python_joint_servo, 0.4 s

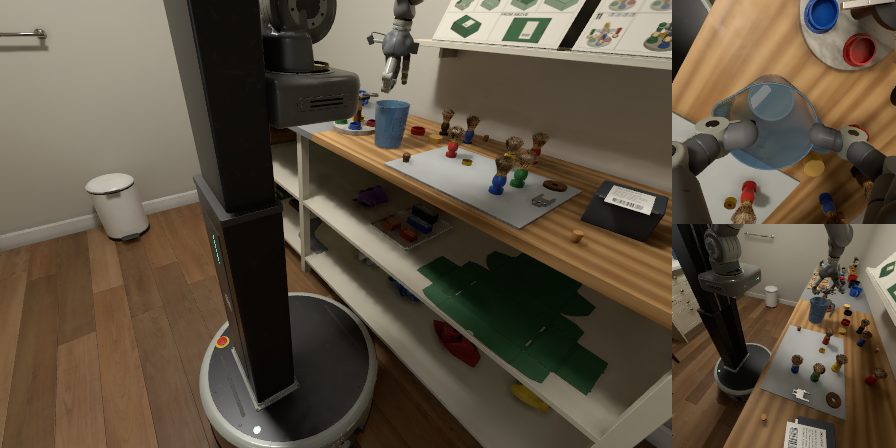R joints 8 35 41 107 -36 51 -7, 533 245 1036, -2 12 -99, 80 59 6, 45, tips 0 -35 158, 30 125 157, 0 33 160, -30 122 159. Torso joints 863. Base. Camera -251 -608 1226, 47 69 -55, 84 -55 3
arm.servo_j([0.147, 0.619, 0.712, 1.876, -0.633, 0.896, -0.129])
arm.gripper.move(0.045)
arm.move_thumb(0.000, -0.035, 0.158)
arm.move_index(0.030, 0.125, 0.157)
arm.move_middle(0.000, 0.033, 0.160)
arm.move_ring(-0.030, 0.122, 0.159)
torso.move(0.863)
base.move(0.000, 0.000, 0.000)

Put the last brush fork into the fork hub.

arm.servo_j([0.399, 0.571, 0.711, 1.985, -0.557, 0.827, -0.269])
arm.move_ring(-0.030, 0.125, 0.156)
